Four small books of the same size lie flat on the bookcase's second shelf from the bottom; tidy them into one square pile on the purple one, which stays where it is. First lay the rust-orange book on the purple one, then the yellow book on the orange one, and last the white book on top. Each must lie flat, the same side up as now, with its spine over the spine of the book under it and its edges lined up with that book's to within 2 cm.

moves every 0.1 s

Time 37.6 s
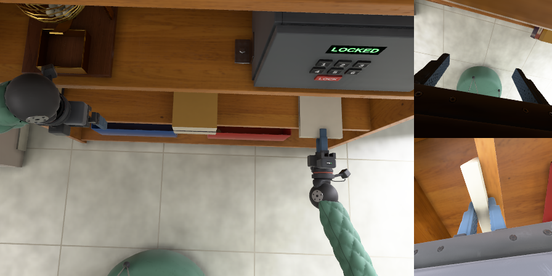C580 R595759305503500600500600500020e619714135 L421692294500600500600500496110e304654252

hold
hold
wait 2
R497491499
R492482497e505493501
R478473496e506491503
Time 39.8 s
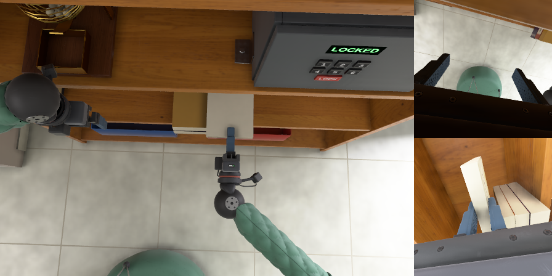C580 R515732300503501600500600499020e601735156 L421692294500600500600500496110e304654252

R445498500
R450498500
R459497500
R472497500
R486498500
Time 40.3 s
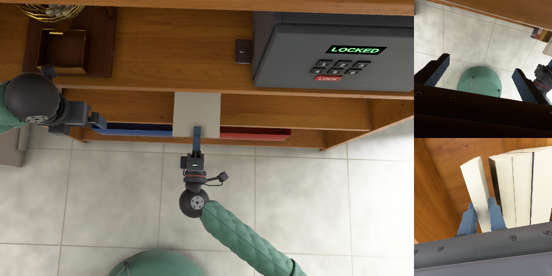C580 R492732301503500600500600500020e584748164 L421692294500600500600500496110e304654252

hold
hold
R500497499
R500498499
R500504499
R500509499
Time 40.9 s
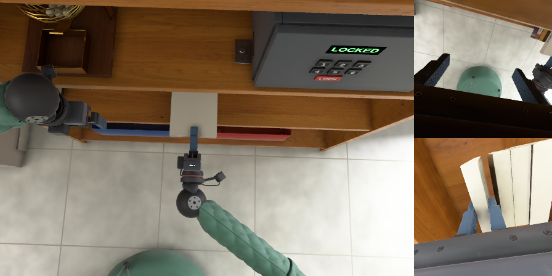C580 R490733301503500600500600500020e583749164 L421692294500600500600500497110e304654252

R500510499
R500507499
R500504499
R500502499500500500516
R500501499
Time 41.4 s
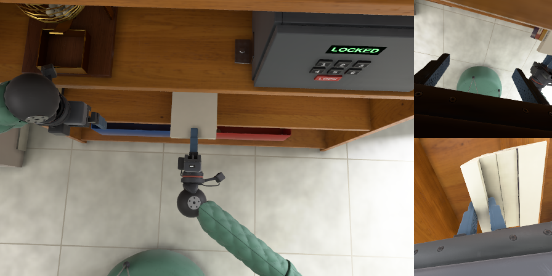C580 R490737301503500600500600500025e582750163 L421692294500600500600500496110e304654252

hold
hold
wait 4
R500499500
R500500500
hold
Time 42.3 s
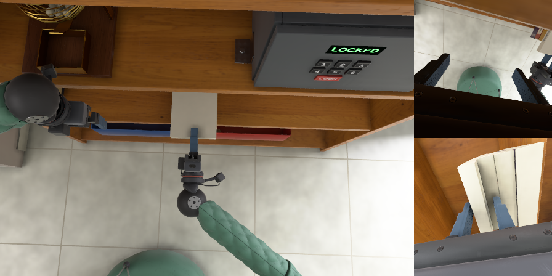C580 R490738301503500600500600500036e582750163 L421692294500600500600500496110e304654252

hold
hold
R500498491
R500498482
R499498477e506498489
R499495478
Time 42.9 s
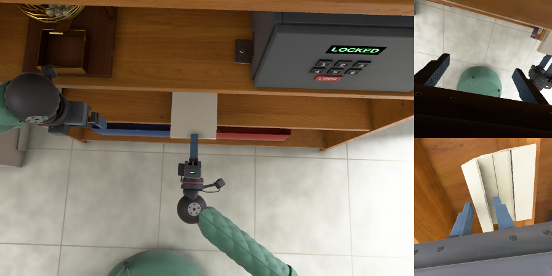C580 R490738295503500600500600500036e584750159 L421692294500600500600500496110e304654252

R499488486
R500481496
R500484507
R500490514
R500496518
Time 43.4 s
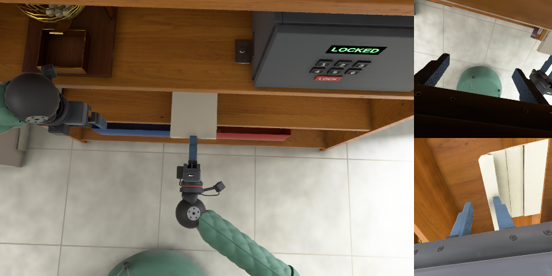C580 R490732295503500600500600500036e585749161 L421692294500600500600500496110e304654252

R501498519
R501498517
R500498513
R500499507
hold
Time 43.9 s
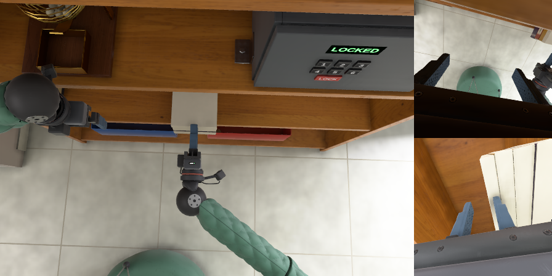C580 R490732302503500600500600500036e583749166 L421692294500600500600500496110e304654252

hold
hold
R499497488
R499496475500500500540
R499494462500500500540
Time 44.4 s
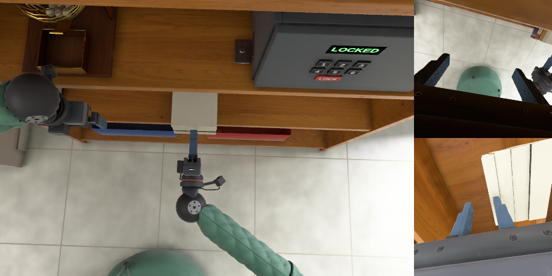C580 R490731296503500600500600500037e584749163 L421692294500600500600500496110e304654252

R499493455501500500540
R499494459501500500540
R499496469500500500540
R499497483
R500498494
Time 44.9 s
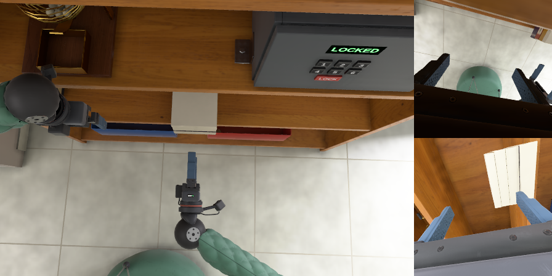C580 R490729280503500600500600500109e588748151 L421692294500600500600500497110e304654252

hold
hold
hold
hold
hold
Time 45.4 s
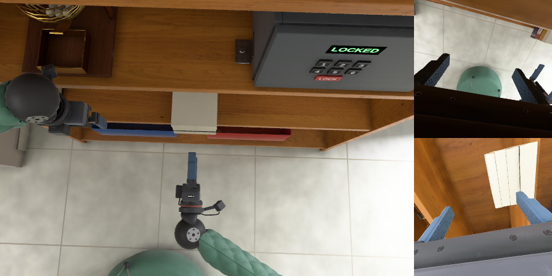C580 R490729280503500600500600500109e588748151 L421692294500600500600500496110e304654252

hold
hold
hold
hold
hold
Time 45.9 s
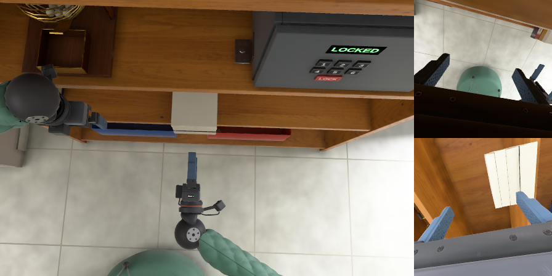C580 R490729280503500600500600500109e588748151 L421692294500600500600500496110e304654252

done
